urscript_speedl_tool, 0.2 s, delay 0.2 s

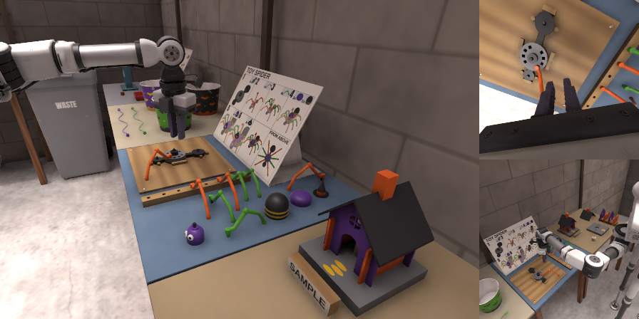R -175 290 740, -2 100 5, 89 4 -46, 17. Base. Camera 414, 0 45 89, 100 -1 0

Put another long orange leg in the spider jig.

speedl(in_tool([0.104, 0.276, -0.028, 0.32, 0.22, 0.95]), a=5)
rq_move(195)
set_base([0.000, 0.000, 0.00])
